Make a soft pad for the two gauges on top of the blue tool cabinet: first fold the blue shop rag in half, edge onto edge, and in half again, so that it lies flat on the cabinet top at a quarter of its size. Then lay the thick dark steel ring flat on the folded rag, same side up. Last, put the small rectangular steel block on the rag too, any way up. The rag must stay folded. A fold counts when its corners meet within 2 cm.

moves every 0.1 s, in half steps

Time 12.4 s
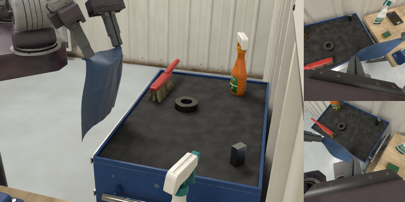C527 R462586483533593516546499411002e415493522 L476595531529587461419501441003e408504582

R518538496490500526500 L518542496
R544548487488498526500 L542550489
R556544485488500518500 L554546485
R562536483492500510500 L562538483498500500500
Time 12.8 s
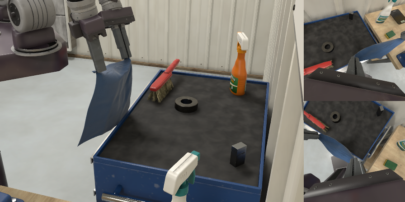C527 R471596480517598509547500412002e421493513 L486606528528588461419500441003e416511579

R568528483496500504500 L566530483496500498500
R570526481 L570526483
R572526479498500500500 L572526481498498496500
R574526477 L574526479498498496500
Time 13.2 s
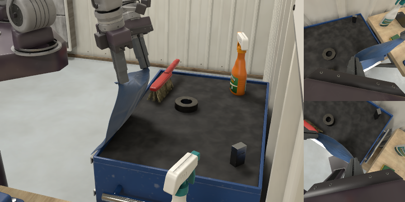C527 R486602476514599508548500412002e435496503 L501612523529587460419500441003e427523575

R574526479498500502500 L574526477496500496500
R568530481 L568528479494500496500
R560538483 L562530483492500494500
R548548485 L550530487488500490500
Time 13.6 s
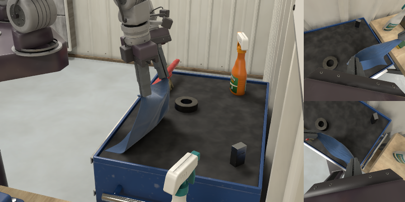C527 R501610472512599508548501412002e448503496 L515619519530585456419499441003e436542573

R536556487 L538528489484500486500
R530560488 L530528490482500484500
R528560490 L528528492482498484500
R524552492 L526526494484498486500
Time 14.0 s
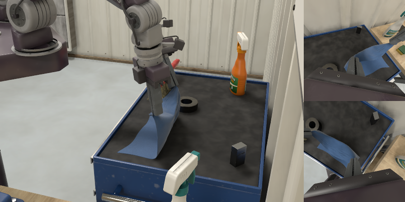C527 R508623470513599508548501412002e458512491 L522626517539575447419500441003e439550575

R518542494 L520522496486500490500
R510522496 L510512498492500494500
hold
R496496500
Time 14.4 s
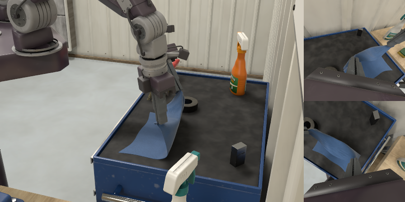C527 R510628469513599508547500412002e462516489 L525628516541571443419500441003e441555576

hold
hold
hold
R498498500498502500500 L498498502498500498500
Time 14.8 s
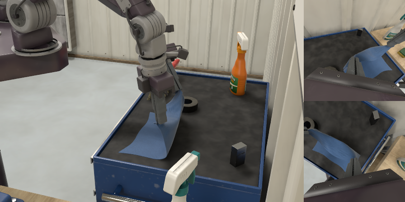C527 R510628469513599507547500412002e462516489 L524628516541571443419500441003e440555576

R500498500 L500498500494502496500
R500498500500504502500 L502498498488506492500
R500498500500508504500 L502498496482508488500
R498500502498508504500 L502498498482506488500
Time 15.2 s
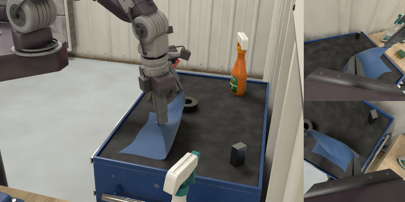C527 R511628468512599506544500410002e463516489 L525628515543563435417499444003e441557577

R492502504498506502500 L498500502490506492500
R484506506498504502500 L492504506500504498500
R470508508498502504500 L478510508512502508500
R460512513498502504500 L468514510522502516500
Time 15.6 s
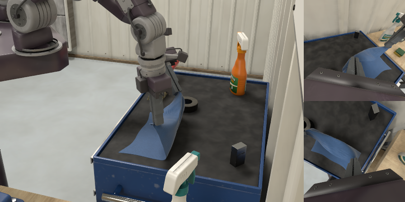C527 R507630470509599504541500409002e463516490 L523630516540566436416499447003e442557578

R454518515498502504500 L462518515528502518500
R452522517498500504500 L460524519530500518500
R454528517498500506500 L458530521528498516500
R456536517498500506500 L458534521524500516500
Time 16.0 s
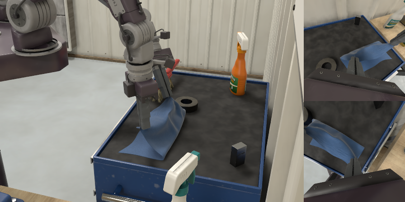C527 R498636473506600503541500409002e462515490 L516636520531581451416500446003e440554575

R460540515496500506500 L460540519520500514500
R464540513496500506500 L464542517518500512500
R472538510 L470538512514500508500
R476538508498500504500 L476534508508500504500
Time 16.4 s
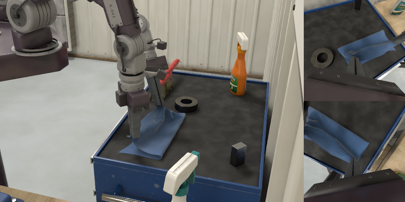C527 R491645475503600501541500409002e465518489 L510645523525589461416500446003e439556572

R480536506 L478532508506500502500
R482536506498500502500 L482532508504500502500
R484532506498500502500 L484528508504500502500
R488524506500500502500 L486522506502500502500
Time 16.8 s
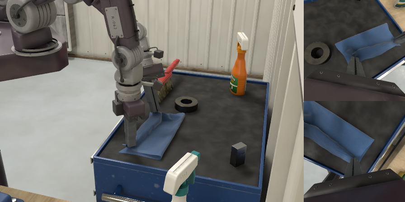C527 R488652477500600500541500409002e469524488 L506651524523590464416500446003e439558571

R492512502 L490512504502500502500
hold
hold
hold
R498498502500500500523 L498496502500500500522
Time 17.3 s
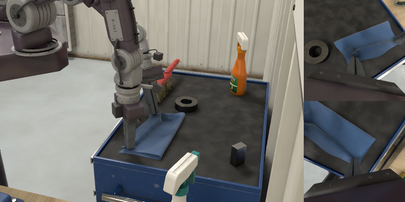C527 R488654477500600500541500409002e469525487 L506653524523591464416500446003e439559571

hold
hold
hold
hold
hold
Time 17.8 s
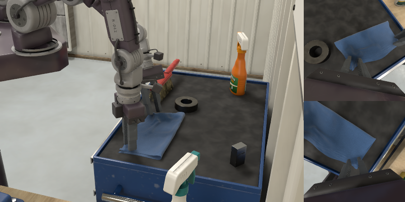C527 R488654477500600501541501409025e469525487 L506652524522591464416500446025e439560571

R498488500 L496490500
R498474500 L496476500
R498460500 L494462504
R502454496498504500500 L490452510
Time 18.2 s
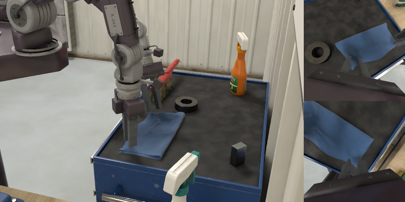C527 R488649476500600500541500409025e467521488 L506648524523591464416500446025e439555571

R504462494500514500500 L478448522
R506476494500526500500 L461454541
R504488494500534500503 L447462557
R506492494500536500500 L439466565
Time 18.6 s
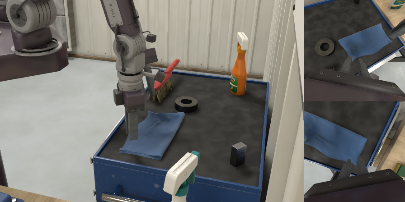C527 R489644475500600500525500403028e465518490 L499639532523590464416500446025e436538575

R508494494500536500500 L435466569
R506494494500536500500 L435466571
R506494492500536500500 L435468571
R508494492500536500500 L435468571
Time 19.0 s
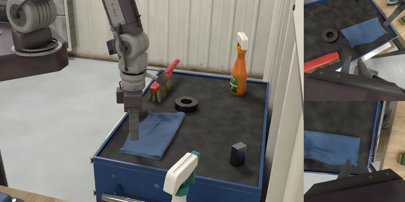C527 R491643473500600500498500400028e465518489 L486631546523590464416500446025e429522583

R508496492500534500503 L439472565
R510496492498534498500 L447476555
R508496492498534498500 L463484539
R506496492500528500500
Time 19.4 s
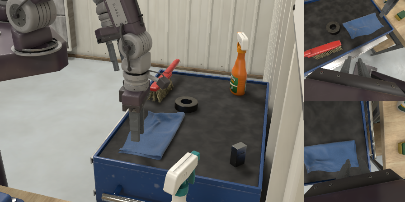C527 R494642471500600500473500404031e465519489 L476626558523590464416500446025e423513590

R504498496500518500500 L494500504
R502498498500508500500
hold
hold
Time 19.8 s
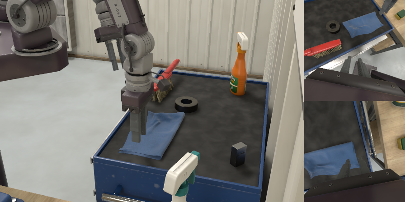C527 R494642470500600500465500406031e465520488 L476626558522591464416500446025e423513590

hold
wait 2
R498498502
hold
hold
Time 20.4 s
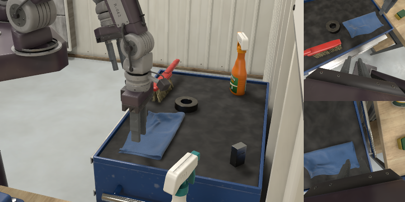C527 R494642471500600500465500406031e465519488 L476626558522591464416500446025e423513590

R498512502
R498528504
R500540504500498500500
R500546504
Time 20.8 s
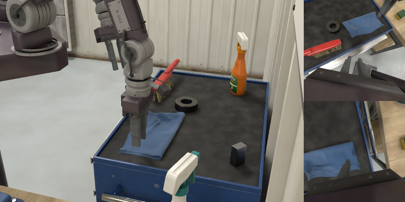C527 R494647471499600500465500406031e468523487 L476626558523591464416500446025e423513590

R500544502
R500536502
R498524502
R496514502
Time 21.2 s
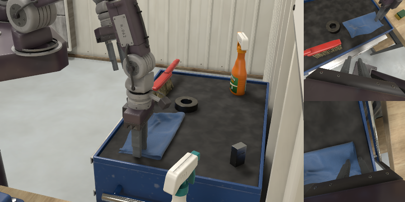C527 R495656471499600500466500406031e471530485 L476626558522591464416500446025e423513590

R496506500
R498506502500500500493
R498504504
R498504506500500500485
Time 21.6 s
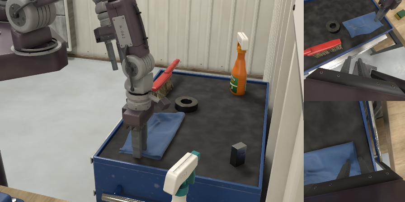C527 R495656472500600500466500406024e471530485 L475626558523591464416500446025e423513590

R500504508
R500504508498498500494
R500504510
R500504510500500500495
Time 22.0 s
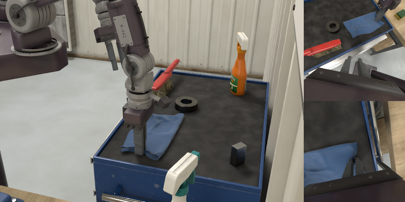C527 R495656473500600500466500406009e472530486 L475626558523591464416500446025e423513590

R500504510500502500495
R500506510
R500506508500500502500
R498502506
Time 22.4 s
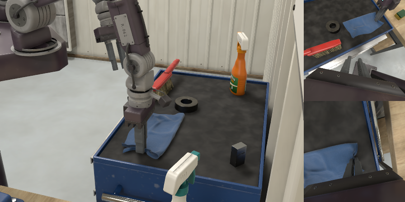C527 R496656474500600499466500406006e472530487 L475626558523591464416500446025e423513590

R498484508
R500462510
R502448510
R500448510
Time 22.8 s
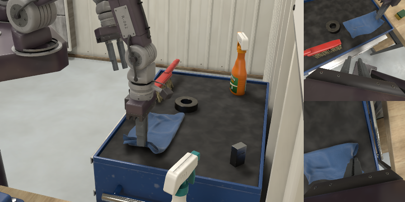C527 R497649475500600500466500406003e470524490 L476626558522591464416500446025e423513590

R496466508
hold
R498496500
hold
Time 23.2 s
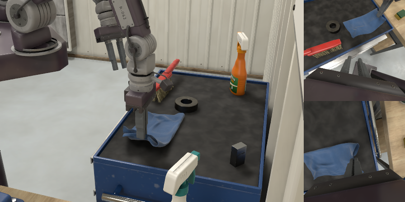C527 R496645476500600500466500406003e468521491 L476626558522591464416500446025e423513590

hold
hold
hold
R500482512496500500500
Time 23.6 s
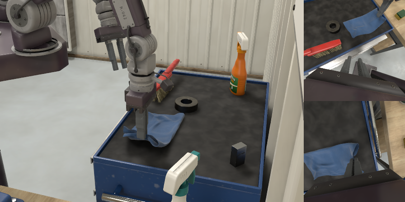C527 R496645476500600499466499406003e468521491 L476626558522591464416500446025e423513590

R506464524490500504500
R509452536484500506500
R511448544482500506500
R515452552484500506490
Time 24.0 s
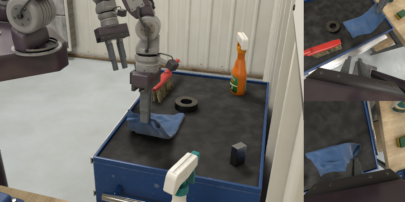C527 R499635484496599488466487407003e467515501 L476626558522591464416500446025e423513590

R517462560486500506500
R519476564488500504500
R521488568488500504500
R521502568490500504500
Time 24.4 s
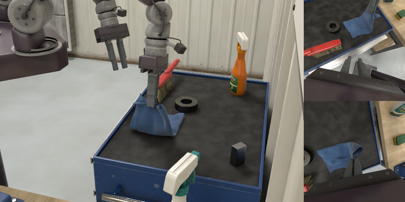C527 R504631498492597478467477409003e468514513 L476626558522591464416500446025e423513590

R521512568490500504500
R519524564490500504500
R517530558490500504500
R513530546492500502500
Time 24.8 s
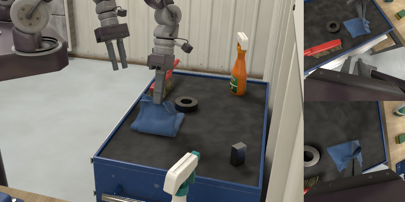C527 R509636511489595471468468411003e474522524 L476626558522591464416500446025e423513590

R506526534494500500500
R502514518
hold
hold
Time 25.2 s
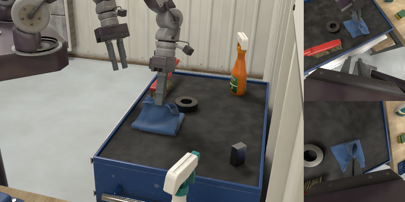C527 R510639514489594469468467411003e477526528 L476626558522591464416500446025e423513590

hold
hold
hold
hold
R500510508498500502500
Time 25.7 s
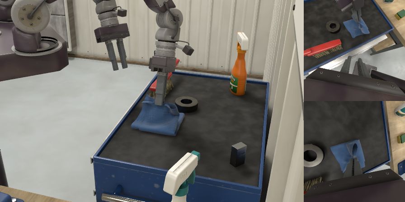C527 R510639514489594469468467411003e477526528 L476626558522591464416500446025e423513590

R502522516496500502500
R502532522494500502500
R504536526494498502500
R504536522496498500500
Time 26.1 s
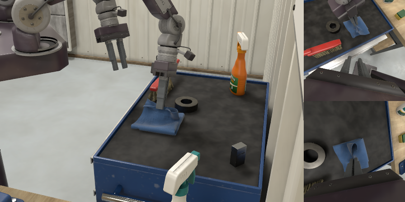C527 R511645518487593465469463413003e480533532 L476626558522591464416500446025e423513590

R502534518
R500528512
R500522508500500500510
R500512506500500500507
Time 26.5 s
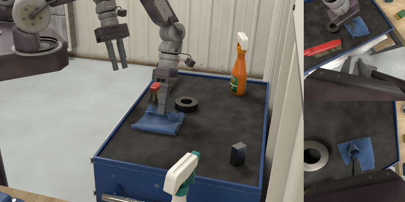C527 R512652521487593465469462413008e482539535 L476626558522591464416500446025e423513590

hold
hold
R496496500500500498510
hold
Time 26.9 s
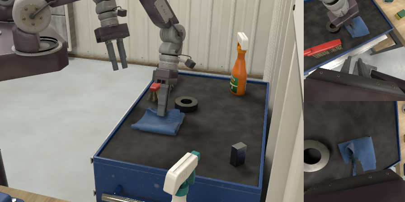C527 R512653521487593465469463413010e482539535 L476626558522591464416500446025e423513590

hold
hold
R498498502502500500500
R500498510508500498500
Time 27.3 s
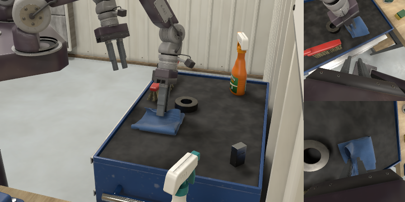C527 R512653521488593465469463413020e482539535 L476626558522591464416500446025e423513590

R500500520518500494500
R500500528526500490500
R500500532532500488500
R502498532534500488500
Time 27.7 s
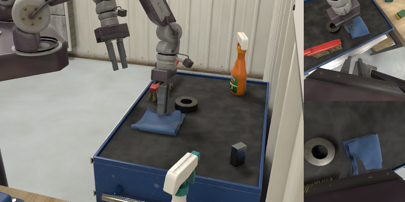C527 R512653526494598482467481408020e481534531 L476626558522591464416500446025e423513590

R502492530534500490500
R500474518524500492500
R500456502514500496500
R510456480506500498500
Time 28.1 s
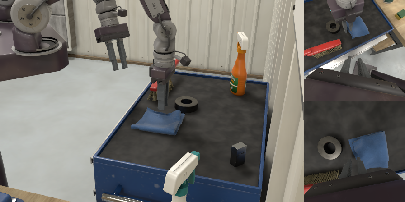C527 R513648530500600499466499406020e478527526 L476626558522591464416500446025e423513590

R523468460
R535484445
R541498441
R537516449
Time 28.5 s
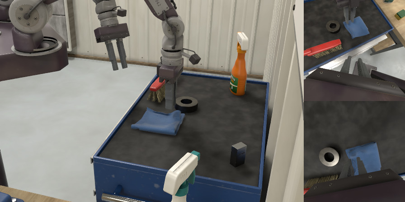C527 R520644520500600500466500406020e479528518 L476626558522591464416500446025e423513590

R529528462
R514534480
R502534494
R498530502
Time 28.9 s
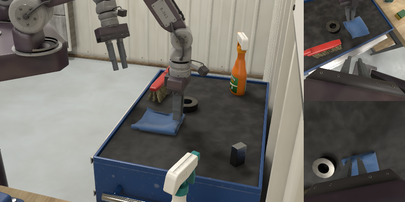C527 R525652514500600500466500406020e483535515 L476626558522591464416500446025e423513590

R496518502
R496486502
R498452500
R498436500
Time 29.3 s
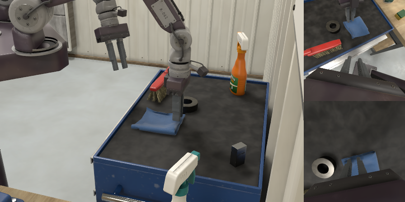C527 R525650514500600500466500406020e482534515 L476626558522591464416500446025e423513590

R496438502
R496460502
hold
hold
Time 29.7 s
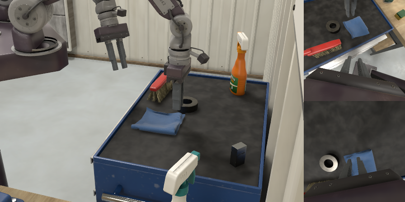C527 R525641514500600500466500406020e479528516 L476626558522591464416500446025e423513590

hold
hold
hold
R502498524500500500518
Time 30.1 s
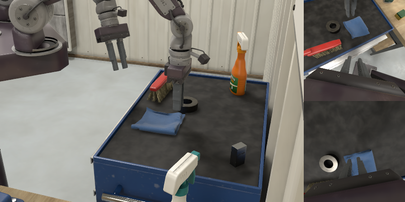C527 R525642514500600500466500406020e479528516 L476626558522591464416500446025e423513590

R513500546500500500540
R521504566500500500540
R525506578500500500540
R525506582500500500532
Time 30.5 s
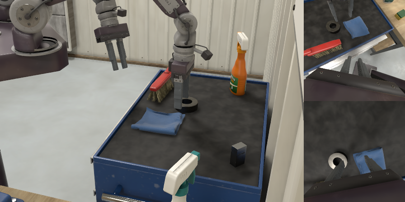C527 R529643527499600500466499406084e481533523 L476626558522591464416500446025e423513590

R525506580500500498527
R521504570
R517502554
R508500530
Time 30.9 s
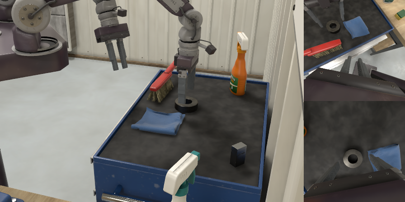C527 R534644541500600499466499406110e483539531 L476626558522591464416500446025e423513590

hold
R498498502502500500500
hold
hold
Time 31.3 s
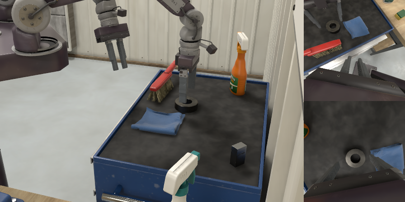C527 R535644543500600500466500406110e483540532 L476626558522591464416500446025e423513590

R496516498500500500496
R496536496500500500493
R496544494
R498540494
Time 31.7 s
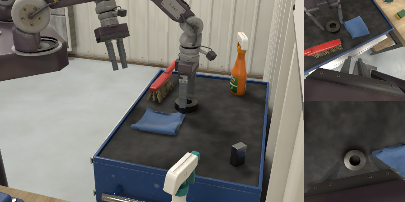C527 R535650542499600500466500406103e484544531 L476626558522591464416500446025e423513590

R498528496
R498516500
hold
hold
